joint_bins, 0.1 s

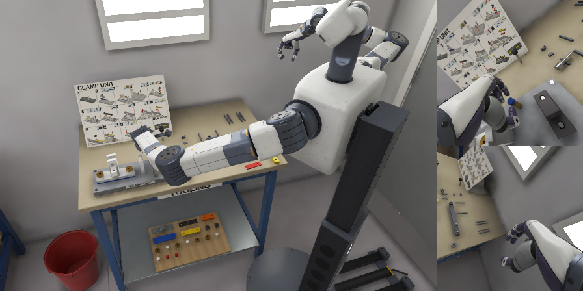R joints 74 94 -57 121 87 -69 20, 450 -401 386, 0 -1 -100, 99 17 0, 36, tips 15 21 124, 24 72 125, 6 72 125, -10 40 66, -22 39 59. L joints 60 41 -76 61 88 -37 -17, 681 267 67, -1 -7 -100, -87 49 -2, 15, tips 18 -26 106, 17 -68 108, 6 -43 74, -10 -40 65, -21 -39 59. Torso joints 835. Base. Camera -261 879 1015, 51 -58 -63, -74 -67 2

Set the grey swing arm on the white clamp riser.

128 128 128 128 128 128 128 95 128 128 128 128 128 128 128 128 128 128 128 128 128 128 128 129 128 128 129 127 127 129 40 128 128 128 128 128 128 128 128 128 128 128 128 128 128 128 128 128 128 128
